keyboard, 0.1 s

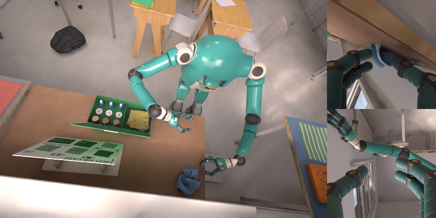R 305 799 302, 93 35 -14, 15 -1 99, 42, tips 0 -30 145, 12 29 146, -12 29 146. L 451 996 77, -89 41 -19, 34 34 -88, 28, tips 0 23 145, 12 -22 146, -12 -22 147. Base. Camera 1028, 17 89 43, 98 -18 0

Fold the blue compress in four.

R> x1 L> a1
